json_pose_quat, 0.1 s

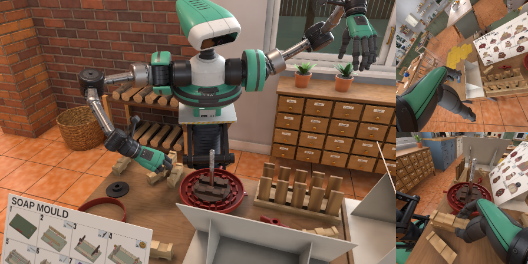R 416 -190 919, -49 23 -84, 43 90 -1, 23, tips 15 27 124, 23 65 125, 6 65 125, -10 43 56, -22 42 51. L 413 431 1305, 0 0 -100, -100 0 0, 96, tips 15 12 123, 21 -106 124, 4 -106 125, -13 -107 122, -28 -104 102. Base. Camera 1321 -72 1598, -86 2 -51, 3 100 -2
{"right": {"position": [0.416, -0.190, 0.919], "rotation": [0.277, -0.212, -0.935, -0.059], "gripper": 0.023, "thumb": [0.015, 0.027, 0.124], "index": [0.023, 0.065, 0.125], "middle": [0.006, 0.065, 0.125], "ring": [-0.010, 0.043, 0.056], "little": [-0.022, 0.042, 0.051]}, "left": {"position": [0.413, 0.431, 1.305], "rotation": [0.001, -0.707, 0.708, 0.000], "gripper": 0.096, "thumb": [0.015, 0.012, 0.123], "index": [0.021, -0.106, 0.124], "middle": [0.004, -0.106, 0.125], "ring": [-0.013, -0.107, 0.122], "little": [-0.028, -0.104, 0.102]}, "base": [0.000, 0.000, 0.000]}

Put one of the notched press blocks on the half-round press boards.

{"right": {"position": [0.451, -0.134, 0.927], "rotation": [0.279, -0.175, -0.943, -0.048], "gripper": 0.008, "thumb": [0.017, 0.049, 0.117], "index": [0.022, 0.053, 0.122], "middle": [0.006, 0.057, 0.121], "ring": [-0.010, 0.043, 0.055], "little": [-0.021, 0.041, 0.051]}}
